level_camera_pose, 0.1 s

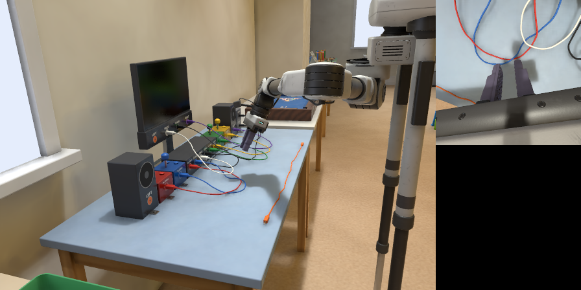R 77 367 1168, -42 90 -9, -20 0 98, 20. Base. Camera 500, -2 29 96, 100 6 0
R519592542458590491480500598020 B500500500

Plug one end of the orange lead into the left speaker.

R521594530460590485464500593020
